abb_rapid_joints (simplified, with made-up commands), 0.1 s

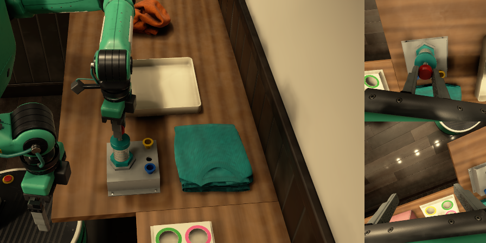R joints -6 122 17 107 123 -89 23, 464 -456 266, 0 0 -100, 0 100 0, 110. L joints 103 -4 -87 77 -78 95 -102, 535 -162 178, 0 0 -100, 6 100 0, 27. Torso joints 597. Base. Camera 758 -985 1077, -5 69 -72, 99 11 3
T_ROB_R: MoveAbsJ [-6.4,122.3,17.4,106.9,123.3,-89.0,23.5], v10, fine, tool0;
T_ROB_R: g_MoveTo 110.0;
T_ROB_L: MoveAbsJ [103.4,-4.0,-86.8,76.5,-77.8,95.1,-102.1], v10, fine, tool0;
T_ROB_L: g_MoveTo 26.7;
Set_torso [596.6];
Set_base [0.0,0.0,0.0];

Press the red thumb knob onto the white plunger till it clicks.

T_ROB_L: MoveAbsJ [103.4,-3.8,-86.7,76.8,-77.8,95.1,-102.1], v20, fine, tool0;
T_ROB_L: g_MoveTo 20.6;
